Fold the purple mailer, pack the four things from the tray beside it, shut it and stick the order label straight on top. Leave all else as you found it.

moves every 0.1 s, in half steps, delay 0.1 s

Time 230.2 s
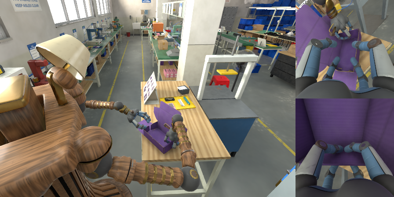C534 R554748447499600501600501492011t500480671i516496670m498510672r487501670e551683342 L498712471585542468475478406060t500543679i545500679m500464679r459500679e342704525

Rt496506497 L513504482493492506500t500495500i494500500m500505500r506500500
Rt496506497 L513504482493492506500t500495500i494500500m500505500r506500500
Rt496506497 L513504482493490506500t500495500i494500500m500505500r506500500
Rt496506497 L516506479493490506500t500495500i494500500m500505500r506500500
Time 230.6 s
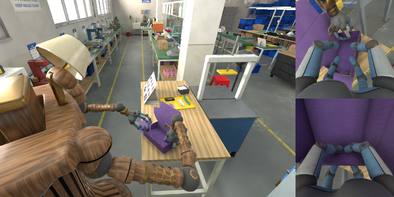C534 R554748447499600501600501492011t500480671i516496670m498510672r487501670e551683342 L501713467585544471483472406047t500537679i538500679m500470679r466500679e348713520

Rt496506497 L521508474494492504500t500495500i494500500m500505500r506500500
Rt496506497 L524510471495494502500t500495500i494500500m500506500r506500500
Rt496506497 L523510473496494500500t500495500i494500500m500506500r506500500e539536478
Rt496506497 L523510473497494501500t500495500i494500500m500506500r507500500e540536476
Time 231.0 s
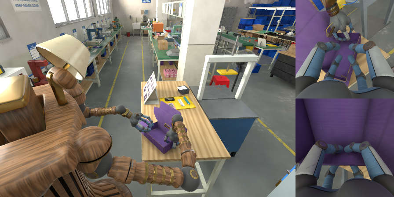C534 R554748447499600501600501492011t500480671i516496670m498510672r487501670e551683342 L506715462585545474489467406035t500530679i530500679m500476679r473500680e356722515

Rt496506497r530491472 L525510474497492501500t500495500i493500499m500506499r507500499e541536473
Rt496506497 L526510472496492500500t500495500i493500499m500506499r507500499
Rt496506497r529491473 L526512472496494500500t500495500i494500500m500506500r506500500
Rt496506497 L526512472496494500500t500495500i495500500r505500500
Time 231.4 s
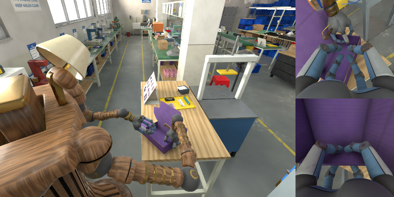C534 R554748447499600501600501492011t500480671i516496670m498510672r487501670e551683342 L512718457586545477494464407021t500524679i523500679m500483679r481500679e364729508

Rt496506497r529491472 L527510475496494500500t500495500i495500500m500505500r506500500
Rt496506497r530491472 L525510474495494502500t500495500i494500500m500506500r506500500
Rt496506497 L524510476497492501500t500495500i494500500m500506500r506500500
Rt496506497r529491472 L525512474497492501500t500495500i494500499m500506499r507500499e535526468
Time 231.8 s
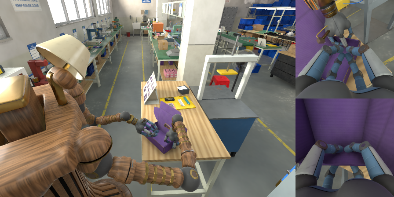C534 R554748447499600501600501492011t500480671i516496670m498510672r487501670e551683342 L518721452587545479499460408010t500517679i517500680m500488680r487500680e371736500

Rt496506497 L527512475496494500500t500495500i494500500m500505499r507499499
Rt496506497i494522496 L527510475496494500500t500494499i494500499
Rt496506497r530491472 L524510476496492500500t500494499i493500499
R498498499t496506497 L524510476496492500500t500493499i493500498
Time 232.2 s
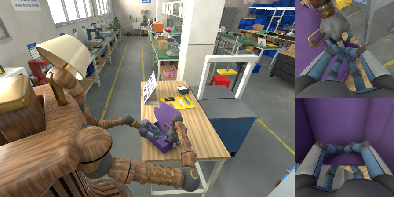C534 R554748447499600501600501492011t500480671i516496670m498510672r487501670e551683342 L524724446587545482503458409004t500513680i513500681m501489681r489500682e378742492

R498500499t496506497 L525510474496494500500t500497498i494500497m499507496r507500496
R498504499t496506497m504464463 L530512468497496501500t500494496i491500495m500510494r510500494e537518462
R498504499t496506497 L538512456i490500495e548518458
R498502499t496506497 L544510448t500494497r510500495e553518452
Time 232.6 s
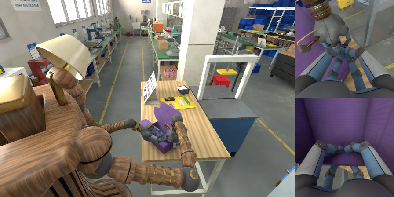C534 R554749447499600501600502492011t500480671i516496670m498510672r487501670e551684342 L531726440588546484507455411003t500512680i512501681m501490681r490500681e386746483

Rt496506497 L546510444m500509495r509501495e554516450
Rt496506497r529490472 L539514450i491500495e543510460
Rt496506497 L529518461e527506471
Rt496506497 L517520477i492500495e509504480
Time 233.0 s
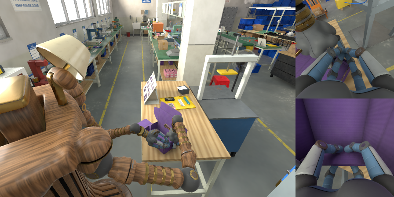C534 R554749447498600501600502492011t500480671i516496671m498510672r487500670e551684342 L539729430587546484508455411003t500512680i511501681m501489681r489500681e394748475

Rt496506497 L504520491t500495497m501508495e496504489
Rt496506497 L498520499r508501495e489504495
Rt496507497m504465465r528491475 L497522501i492500496e489502499
Rt496507497m504466466 L499528502e489502499
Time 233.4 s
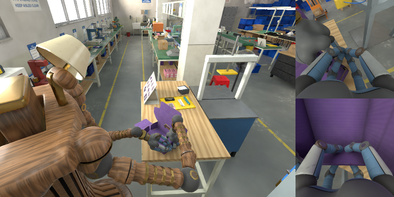C534 R554750447499600501600501492011t500479672i517496671m498510671r488500669e551684342 L542733427588545485507456411000t500512680i513503681m504492679r490500680e393749472

Rt496507496m504465466 L500532500i490498495m496504498e487502499
Rt496507496 L501530498i489496494m492501499e489502499
Rt496507496 L503526499i488494494m490498501e493502501
Rt498504498i496511498m502480485r515497489 Lt500496498m488496501r506502497e496502500
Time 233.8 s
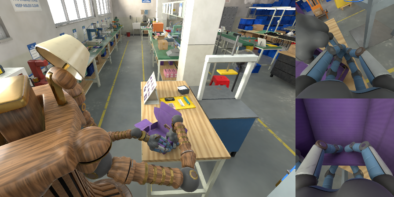C534 R554750447499600501600501492011t500479672i517496672m498509671r488500669e551684342 L541736427588545486507457410000t500511679i518511682m512500674r491499680e392749472

Rt500501500i499500500m500500501r501500500 L503522497m487495502
Rt500499500i501500500m500501500r499500500 Li488492495r506502497
Rt500498500i502501500m500501499r499500500 Lt500497498i488493495m486494503
Rt500498500i503501500m501501499r499500500
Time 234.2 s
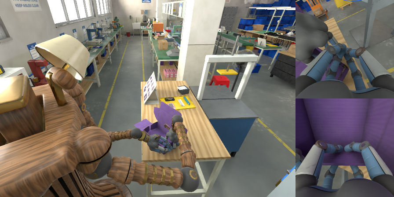C534 R554749447499600501600501492015t500478673i518495672m497512673r485500670e551684342 L541736427588546486508458410000t500511679i518512682m513501673r490498680e392749472

Rt500497500i503501500m501501499r498500500 Lm485493503r506501497
Rt500490503i511502504m501513503r489500504 Li489493495m485492503
Rt500485505i513503505m502522505r484500506
Rt500489504i512503505m502521505r484500506
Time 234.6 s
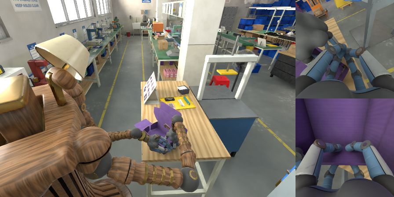C534 R554749447498600501600502492023t500473674i522496673m498516673r482500671e551684342 L541736427588546486507458410000t500511679i517512682m513501671r491498680e392750472

Rt500495502i508502503r489500504 Lt500498498i490493496m484491504
Rt500501501i505501502m501505502r493500503 Li490494496
Rt500501501i503501501 Lr505501497
Ri502501501m500501501r497500501
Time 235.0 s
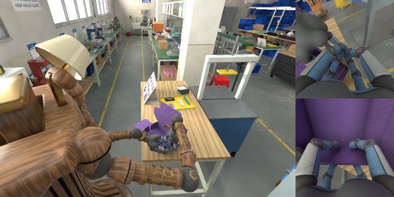C534 R554749447498600501600502492054t500463678i535499678m500536678r465500678e551684342 L541736427588546486507458410000t500511678i516513681m513501669r491498680e392750472

Lm484490506
L504522500
hold
L504514500t500499499i492499497m490489506r503501498
L504500500t500503500i496499498m490484507r498501499
L504488502494500499500t500506501i502499499m490479508r492501500e507498503
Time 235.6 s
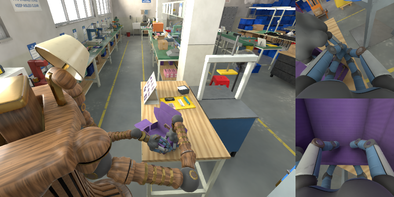C534 R554749447498600501600502492054t500463679i536500679m500537679r463500679e551684342 L541736427588546486508457410000t500512678i516514681m513501669r491498679e393750471

L504476502t500507501i504499499m492477508r490501500e512496508
L497470505m493480509r493501501e510494511
L488464512t500502500i501493499m492486507r497501500e504492515
L485468513i500492500m492495505e502494514
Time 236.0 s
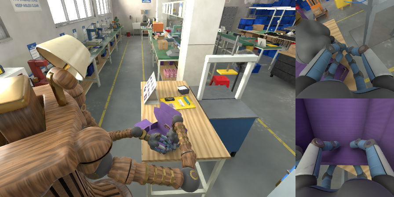C534 R554749447498600501600502492054t500463679i537500679m500537679r463500679e551684342 L541731427588546485508456411020t500519679i519513680m503479677r482499679e395749473

Lt500499500i499492500m496503501r501500500
Lt500499500i499494500m500505499r501500500
Lt500499500i499496499m502505498
Lt500499500i498495499m501503499
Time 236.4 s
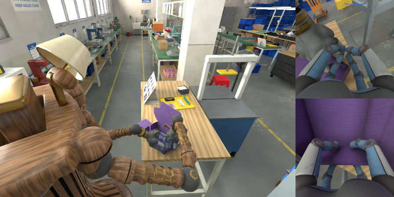C534 R554749447498600501600502492054t500463679i536500679m500537679r463500679e551684342 L540728429588545485508455411018t500518678i517505679m498480679r483499679e395749474

L482494510t500507500i507494499m501495499r493500500e490492522
L456488524t500512500i516493500m500489500r488500500e466490540
Rt500501500i499500500m500499500 L437484537t500516500i520497500m500484500r483500500e447488544
R496496500504500502500t500505500i495500500m500495500r504500500 L428484551499504502500t500513500i516501501m500485501r485500500e436478563
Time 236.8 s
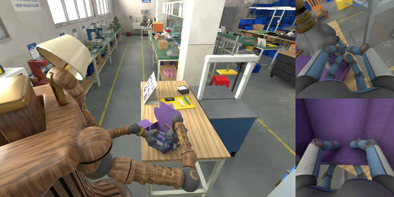C534 R554749447498600501600502492054t500463679i536500679m500537679r463500679e551684342 L534726432588545485508455411032t500526678i525498678m499475678r475499679e388747480

R496494498506500505500 L428484566497508503500i509503501e425462587
R497494497510502507500t500505500i495500500m500495500r504500500 L428490579494512504500i503502500m501496500r496501500e416446602
R497494497511502509500t500505500i495500500m500495500r504500500 L433492588494514504500i500501500m501499500e407432607
R497494497511500509500t500505500i495500500m500495500r504500500 L436492592494516504500e406418604
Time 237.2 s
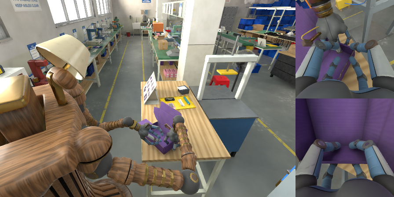C534 R554748447494600507599506491043t500469679i531500679m500532679r467500679e550686337 L520724447586546478503453412054t500537678i537500679m500463679r463500679e370737500

R497494497511500509500t500505500i494500500m500495500r504500500 L435492593492516503500e404406599
R497496497508502506500t500505500i494500500m500494500r505500500 L435492593492516503500e405394593
Rt500505500i494500500m500494500r505500500 L435492593492516503500
R498500499500500500500t500505500i494500500m500494500r505500500 L436492592492516503500
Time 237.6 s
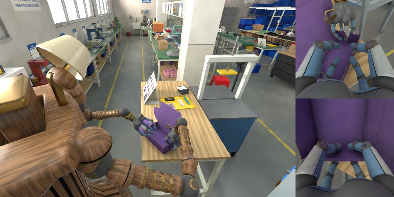C534 R553747447489598514599512491030t500476679i525500679m500525679r472500679e549689334 L506722467582546467494448415054t500537678i536500679m500463679r463500679e349715518

R498502499t500505500i494500499m500494499r505500500 L438492591494516504500e430408543
R498502499t500505500i494500499m500494499r505500500 L440492591494516504500e441436519
R499502497t500505500i494500500m500494500r505500500 L442492592492516503500
Rt500499500i500500499m501500500r505500500 L444494593492516503500
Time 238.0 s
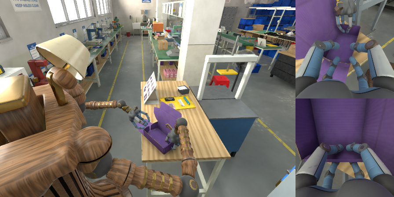C534 R553748447489598513599512491019t500481679i519500679m500520679r478500679e549689334 L493721487577546456487443419054t500537678i536500679m500463679r463500679e334700523

Ri501500499m500501499r505500500 L447498597495516502500
Rt500499499r506500500 L450504598495518502500
Rt500508496i490501495m500489495r508499495 L457508599495518502500e518508504
R502500496506500505500t500519490i473501485m500473485r524499484 L462510601497518501500e531504514
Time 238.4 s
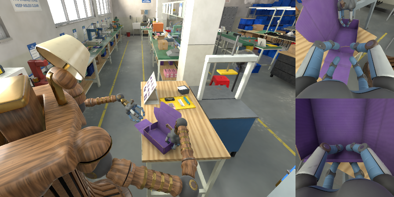C534 R553748447489599513599512491020t500480679i520499679m500520679r482501680e549689334 L481722508570545444478439424054t500537678i536500679m500463679r463500679e331700522

R506500492516500514500t500528482i460501471m501461472r537499471 L464512602497520501500
R509500484522500519500t500529480i459502468m503461469r539498468 L467518599497520503500
R509500484525500522500i463504470m505463470r537495469 L471526597497520503500
R508500488520500518500i465505472r537494470 L488546578496514500500e560492532
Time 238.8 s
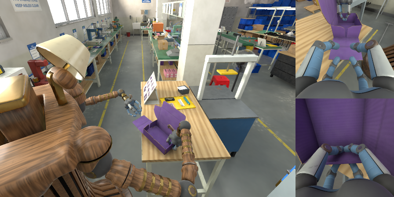C534 R554748445479595525597523494008t500486677i512496676m497513676r486504677e545696326 L473726530561544434469437429054t500537678i536500679m500463679r463500679e340699527

R503498493512500508500i465506472m505463470r537493470 L512576545495508496500e561516515
L521574516497502497500
L513538501
Ri465507472r536492470
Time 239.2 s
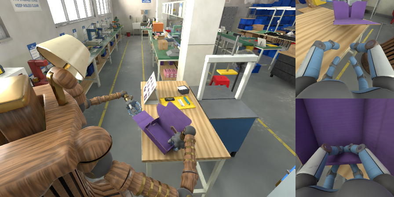C534 R555748445474591531596528495007t500486676i512496676m497513676r486504676e543699323 L475740539559540429464435433054t500537678i536500679m500463679r463500679e348703528

R499498497
Rt499525482i465508472m506463470r536491471 L502498496
hold
L503500495
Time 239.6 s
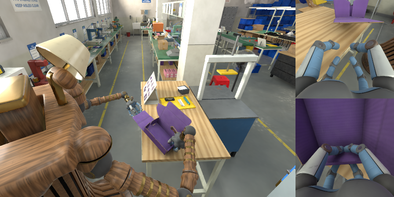C534 R555748445474591531596528495008t500486676i512497676m497513676r486504677e543699324 L475740539559540430464435433054t500537678i536500679m500463679r463500679e348702528

Rt499525482i465509472r536489471 L514506480
L527512464
L536512455
Rt499526482i465510472m507462469r536488471 L536508455e519512498
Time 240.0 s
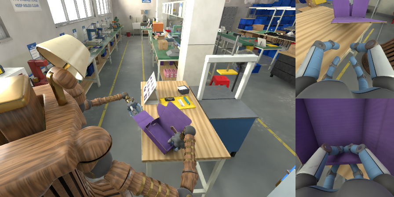C534 R555748445474592531596528495008t500486676i512497676m497513676r486504677e543699324 L479742534558540430464435433054t500537678i536500679m500463679r463500679e351705527

Rt499526482i465511472 L536506455e518508499
R498498499498500499500t499526482r536487471 L533504458e518510499
R495498502489504491500t499525482 L521500472e513508500
R491498505478506481500t499525482i465512472r536486471 L507498490
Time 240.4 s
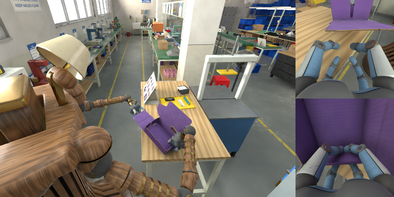C534 R555748445475592530596528495007t500486677i512497676m497513676r486504677e543698324 L486744525558541430464435433054t500537678i536500679m500463679r463500679e353707527

R488496508473506477500t498525482m508462469e529450551
R488498508473506477500t498525482
R490500507473508477500t498525482i465513472r536485471 Li501500500
R490502507472508479500t498525482m508462468 L500496496
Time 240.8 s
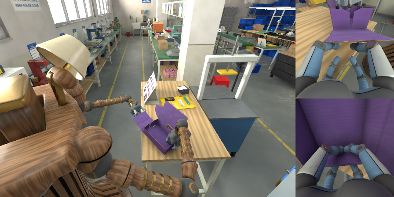C534 R553749446492599511599509486007t500487676i512497676m497513676r486504677e550687336 L487744525558540430464435433054t500537678i536500679m500463679r463500679e353707526

R494502504483504485500t498524483i465514472 L503490493
Rt498524483i465515472r536484470 L509482484
Rt498524483m508461468r536483470 L527474466497500497500i501501501
Rt498524483 L541470449495500496500e522510499
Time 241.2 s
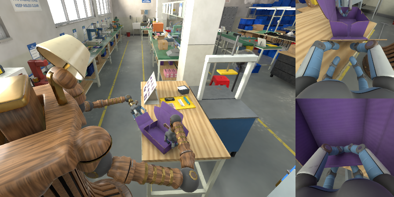C534 R553749447501600502599499484007t500487676i512497676m497513676r486504677e551685341 L489741523559540430464435433054t500537678i536499678m500463679r463500679e354708526

Rt498524483i466516472 L542474447495500496500e523508502
Rt498524483m509461467r536482470 L533478456495500496500e522508501
Rt498524483 L531482461495500496500e522510499
Rt498524483i466517472 L528484462497500497500t500501501
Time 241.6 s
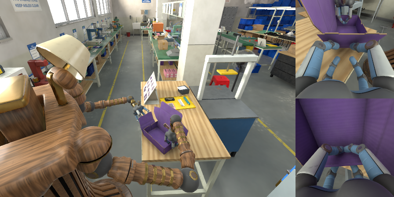C534 R553749447501600501599499484007t500487676i512497676m497513676r486503677e551685342 L497736512560535428462433436053t500536678i537500679m500463679r463500679e357709526

R499500497t497524483r536481470 L518488475499500497500
Rt497524483
Rt497524483i466518472
Rt497524483m510461467r536480470 L499498497
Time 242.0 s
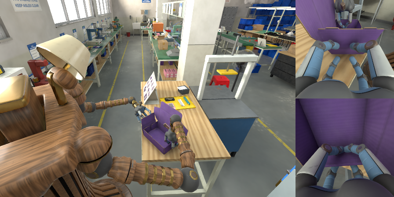C534 R553749447501600501599499484007t500487676i512497676m497513676r486503677e551685342 L500734509560534428461433436054t500536679i537500679m500463679r463500679e359710526

Rt497524483i466519472
Rt497524483 Lt500502500
Rt497524483r536479470 Lt500502500
Rt497524483m510461466 L500498496t500502501
Rt497524483i466520471r536478469
Rt497524483
Rt497524483i466521471
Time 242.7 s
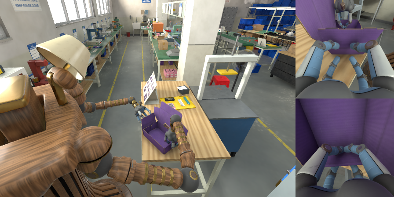C534 R553749447501600501599499484007t500487676i512497676m497513676r486503677e551685342 L500734509560534428461433436054t500537679i537500679m500463679r463500679e359710526

Rt496524483m511461466r536477469
R499500497498502499500t496524483
R499502497496502498500t496524483i466522471
R498502499497500497500t496524483
R498502499497500497500t496524483m511460465
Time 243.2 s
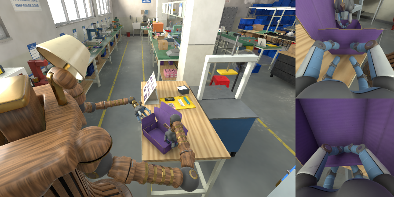C534 R553749447502600500599498484007t500487676i512497676m497513676r486503677e551684343 L500734509560534428461433436054t500537679i537500679m500463679r463500679e359710526

Rt496524483 L506496487498500499500
R499502497498502499500t496524483 L519492469497498497500
Rt496524483m512460465 L529492456497498497500
Rt496524483 L533494453e523508497
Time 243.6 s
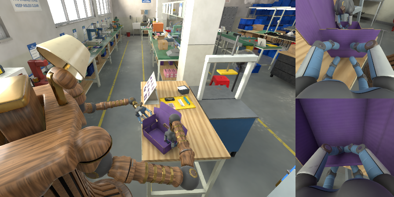C534 R552749447503600498599497484007t500487676i512497676m497513676r486503677e551684344 L503733505561532428460433437054t500537679i537500679m500463679r463500679e359711525

Rt496524483 L528494462505500504500t500501500e523488513
Rt496524483 L517494477516500512500e516458536
Rt496524483 L509494484524500520500e514434551
Rt495524483m512460464 L509496486527500523500i500501500e521422554
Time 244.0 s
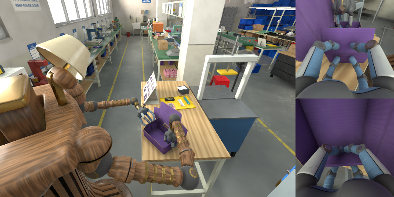C534 R553749447503600498599497484007t500487676i512497676m497513676r486503677e551684344 L508733499558543431466436431054t500537679i536499679m500463679r463500679e363704531

Rt495524483 L509496486527500523500i501501500e530416554
Rt495524483 L509498486527500523500e536412552
Rt495524483 L508500488527500523500
Rt495524484m513459464 L508500488529500524500
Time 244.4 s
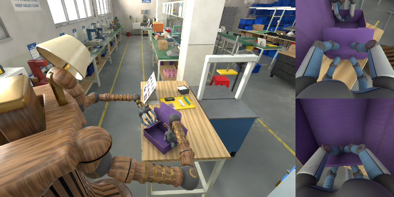C534 R553749447503600498599497484007t500487676i512497676m497513676r486503677e551684344 L509733497549565442476446419055t500537679i536500678m500463679r463500679e370686541

Rt495524484 L505500489529500524500
Rt495524484 L507500490527500523500
Rt495524483 L507502490527500523500i502501501
Rt495524483m513459463 L507502490528500526500e580416517
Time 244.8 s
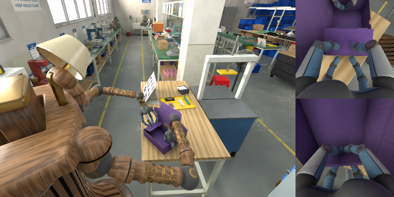C534 R553749447503600498599497484007t500487676i512497676m497513676r486503677e551684344 L510734496537582457484460410055t500538679i536500678m500463679r463500679e382669547

Rt495524483 L507502490528500526500t500499500e585416511
Rt495524483 L508502493529500524500e587426503
Rt495524483 L508504493529502524500i503500502e590436495
Rt494524483m514459463 L506508492528502526500e595440489
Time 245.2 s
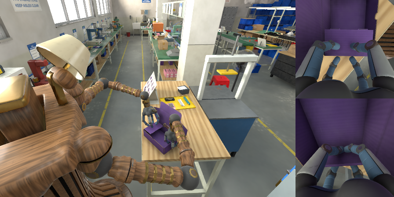C534 R553749447503600498599497484007t500487676i512497676m497513676r486503677e551684344 L511735495522594475489477403054t500537679i536501678m500463679r463500679e399653548

Rt494524484e502496505 L508510493528500526500
Rt494524484 L507510494529500524500i503500502
Rt494524484 L506508496522500519500i503499501
Rt494524483 L501506498
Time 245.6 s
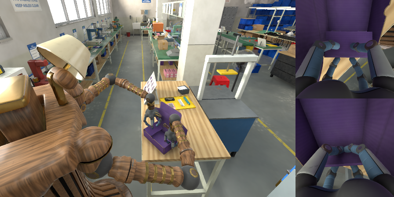C534 R553749447503600499599497484007t500487676i512497676m497513676r486503677e552683344 L513737494506600493491494401054t500537679i537501679m500463679r463500679e417642544

Rt494524483
Rt494524483m514459462
Rt494524483 Li502498501
Rt494524483 L499512502i502497501
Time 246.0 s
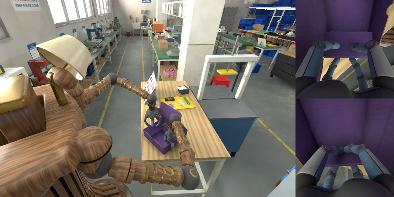C534 R553749447503600499599497484007t500487676i512497676m497513676r486503677e552683344 L512737494505600494491495401054t500537679i537502679m500463679r463500679e418642544

Rt494524483 L499530502498500499500
Rt494524483 L499542502
Rt494523483m515458462 L497546501
Rt493523483i466522472 L498538499502498501500i500497501
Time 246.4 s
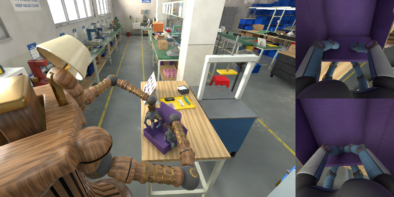C534 R553749447503600499599497484007t500487676i512497676m497513676r486503677e552683344 L513744495506600493491494401054t500537679i540500680m500463679r463500679e418647543

Rt493523484 L499526497505498504500
Rt493523484 L501514498505500504500i498500499m500505500r499500500
Rt493523484 L497506501505500504500
Rt493523484 L495502502t500493498i487501496m500508497r509500497
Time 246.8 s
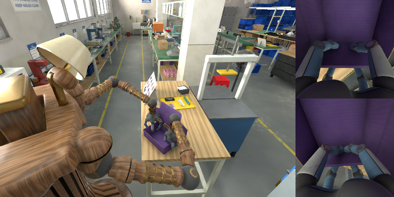C534 R553749447503600499599497484007t500487676i512497676m497513676r486503677e552683344 L513748495503600496492496400052t500537679i539500680m500465679r462500679e421648542

Rt493523484m515458461 L495500502504500502500t500481491i470500486m500523488r526500488
Rt493523484 L494500504t500471484i458500475m500536477r539500477e508492497
Rt493523484 L497498503502500501500t500476486i466498478m501535477r535501478
Rt493523484 L497496503501500503500t500482489i473494483m504530480r530504480
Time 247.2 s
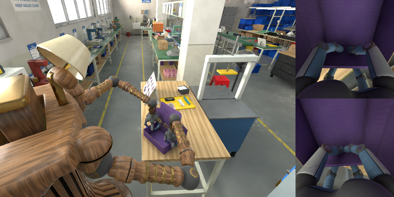C534 R553749447503600499599497483007t500487676i512497676m497513676r486503677e551683343 L512748496502600498492498400021t500520672i517505670m496480672r479496672e421647542

Rt493523484m516458461 L498498499t500487492i482491489m505525484r525506483
Rt493523484 L500498496500500500500t500493496i489492494m505518488r518507488
Rt493523484 Li489491494r519507487
Rt492523484m516458460 Lm505519487r519508487
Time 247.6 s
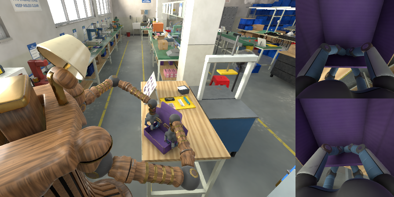C534 R553749447503600499599497483007t500487676i512497676m497513676r486503677e551683343 L511748496501600499492499400011t500515669i512504668m497485669r485496669e421646542

Rt492523484 L501496498t499493495i489490494m506519487
Rt492523484 Lt499493495i489489494r519509486
Rt492523484 Lt499492495r519510486
Rt492523484 Lt499492495i490488494
Rt492523484m517457460 Lt499492494i490487493r519511485
Rt492523484 Lt499492494i490486494m507519486r520511485
Rt492523484 Lt499492494
Rt492523484m517457459 Lt499492494i491485494r520512484
Rt497512493i479509486m511475482r523491485 Lt499492495i491484494r520513484
Rt500501500i499500500m500499500r501500500 Lt499492495
Rt500499500i501500500m500501500r499500500 Lt499492495i491483495r520514484
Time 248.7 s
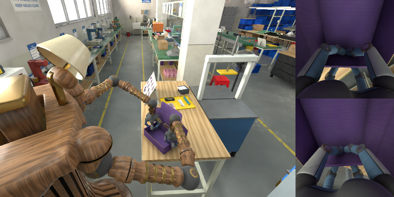C534 R553749447503600499599497483009t500486677i512497676m497514677r485504677e551683343 L511748496501600499491499400011t500516670i512504668m497485669r485497670e421646542

R498502499t500498500i502500500m501501500r499499500 Lt499492495i492482495m508519486
Rt500498499i502500500m501501499r499498499 Lt498492494r521515483
Rt500497500i503501500m501501499r498498499 Lt498492494i492481495
Rt500490501i512502501m503509500r491497500 L499498497t498492495i492480495r521516483
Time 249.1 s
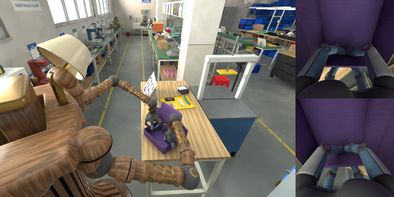C534 R553749447503600498599497483014t500483676i515497676m496517677r482505677e551683344 L511748496501600499491499400011t500516670i512504669m497485669r485497670e421646542

Rt500489502i514503502m504512501r489495501 Lt498492495
Rt500493502m504512502r488495502 L499498497t498492494i492479494r521517482
Rt500497501i505501502m502505502r494497501 Lt498492494m509519486
Rr500500501 Lt498492494i492478494
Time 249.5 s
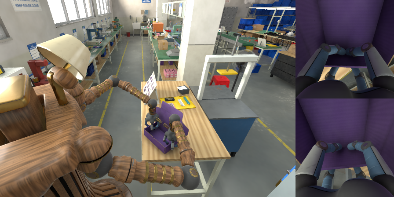C534 R553749447503600498599497483036t500473679i528499678m500529678r471500678e551683344 L511748496501600498491498400011t500516670i513503669m497486669r485498670e421647542

Rm500499500 Lt498492494r521517481
R497484497 Lt498492494r521518481
R494456493502498501500 Lt498492494m510519485
R492438488503496503500 Lt498492494r522519481
